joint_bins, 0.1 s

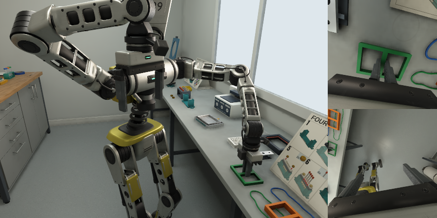R joints -12 128 35 102 -49 98 -149, 356 -315 432, 0 0 -100, 0 -100 0, 110. L joints 90 25 -126 80 -83 55 -74, 483 158 15, 0 0 -100, 79 -61 0, 11. Torso joints 448. Base. Camera 740 -666 604, -62 70 -35, 75 67 0

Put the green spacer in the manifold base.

128 128 128 128 128 128 128 255 131 129 129 131 129 130 129 18 128 128 128 128
